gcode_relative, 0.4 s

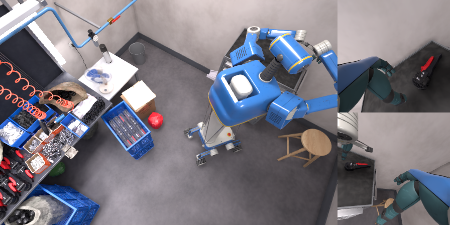R 508 41 539, 0 0 -100, 100 0 0, 96, tips 15 -12 123, 21 106 124, 4 106 125. L 618 322 386, -1 0 -100, -69 -72 1, 68, tips 15 -5 124, 21 -88 125, 4 -88 125. Base. Camera -713 -424 1559, 13 40 -91, 94 -33 -1

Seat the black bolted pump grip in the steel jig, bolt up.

T2 G91 G1 X71.6 Y-27.3 Z-45.3 A0.1 B0.1 C13.6 S67.9
